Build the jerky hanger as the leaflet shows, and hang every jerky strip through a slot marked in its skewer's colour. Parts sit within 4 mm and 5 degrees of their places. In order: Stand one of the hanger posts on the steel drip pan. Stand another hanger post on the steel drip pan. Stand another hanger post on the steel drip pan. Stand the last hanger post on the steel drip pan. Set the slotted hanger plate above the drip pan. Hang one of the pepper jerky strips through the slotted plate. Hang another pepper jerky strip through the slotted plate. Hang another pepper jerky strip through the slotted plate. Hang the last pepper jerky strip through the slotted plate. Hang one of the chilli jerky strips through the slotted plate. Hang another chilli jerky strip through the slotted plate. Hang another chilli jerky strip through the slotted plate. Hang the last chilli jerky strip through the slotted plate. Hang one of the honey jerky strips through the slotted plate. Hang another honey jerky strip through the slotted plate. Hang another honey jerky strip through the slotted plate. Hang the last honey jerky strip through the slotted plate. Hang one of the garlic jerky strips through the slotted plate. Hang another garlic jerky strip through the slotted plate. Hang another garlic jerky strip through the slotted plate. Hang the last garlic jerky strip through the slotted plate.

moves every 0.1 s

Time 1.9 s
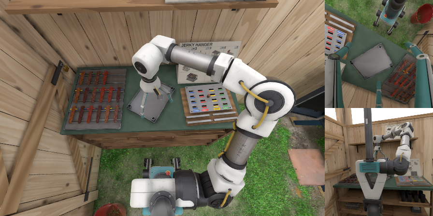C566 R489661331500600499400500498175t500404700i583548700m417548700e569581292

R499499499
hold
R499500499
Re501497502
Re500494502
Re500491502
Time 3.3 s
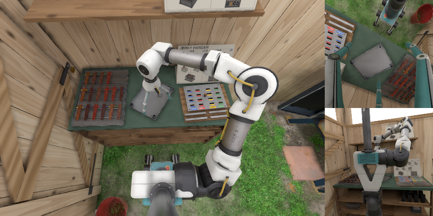C566 R489678342500600499400500498175t500404700i583548700m417548700e568586306

Re499482506
Re499482506
Re498482506
Re498483507
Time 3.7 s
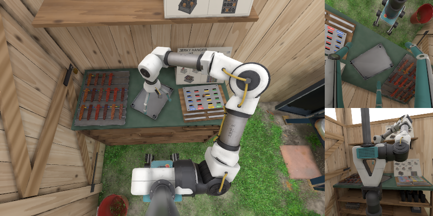C566 R488687346500600499400500498175t500404700i583548700m417548700e567589311

R499499498e498483507
R499498499e499484507
Re499486506
Re499489506
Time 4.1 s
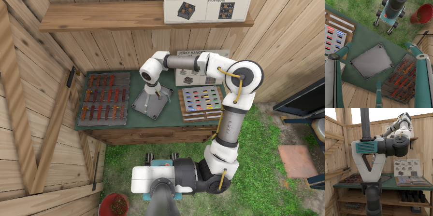C566 R488695348500600499400500498175t500404700i583548700m417548700e565591315

Re499491505
hold
R499498498e500495503
hold
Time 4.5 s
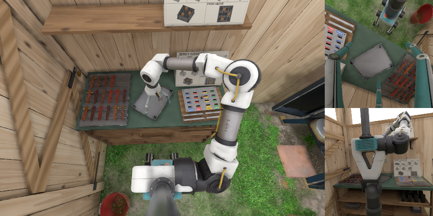C566 R488699349500600499400500498175t500404700i583548700m417548700e565592317

hold
hold
hold
B500500501
B502499510
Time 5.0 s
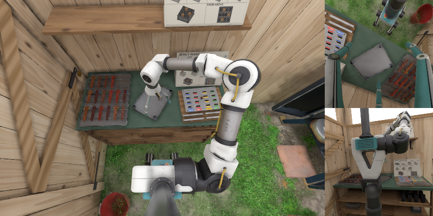C566 R488699349500600499400500498175t500404700i583548700m417548700e565592317

B505498527
B508497545
R498500501 B510496557
B511496562
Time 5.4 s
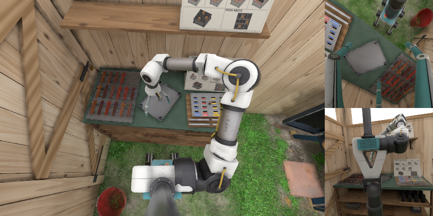C566 R488700349500600499400500498175t500404700i583548700m417548700e566592315

B510496561
B509496552
B506497536
B503499517
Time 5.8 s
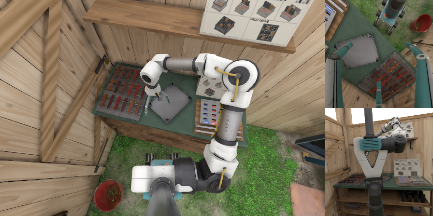C566 R488700348500600499400500498175t500404700i583548700m417548700e565592316

hold
hold
hold
hold
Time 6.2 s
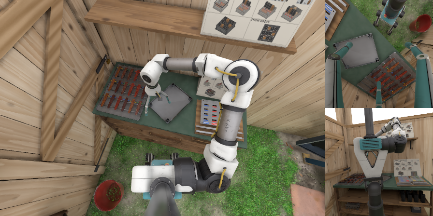C566 R488699349500600499400500498175t500404700i583548700m417548700e565592317

Rt500506500i496498500m493504497
Rt500510501i490495502m479512489
Rt500529507i475486507m477514487
Rt500529505i475485506m477513485
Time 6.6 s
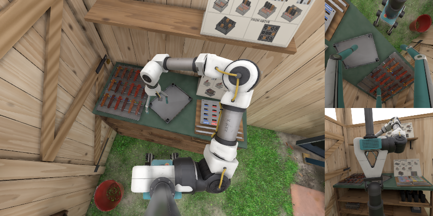C566 R488699349500600499400500498167t500427705i565538705m394561688e565592317

Rt500529503i475485504m483510487
Rt500529500i475485501
Rt500526499i479488500
Rt500520497i484491498
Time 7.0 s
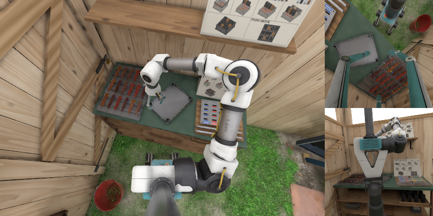C566 R488700349500600499400500498128t500465705i534520706m381569677e565592317

Rt500513496i490494497
Rt500510496i492495497
Rt500506497i493496496
Ri493496496
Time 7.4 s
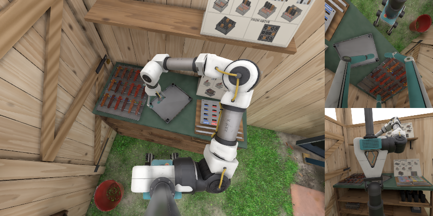C566 R488699349500600499400500498111t500477700i522513702m381569677e565592317

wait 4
R498498498
R497498498
hold
R498499498
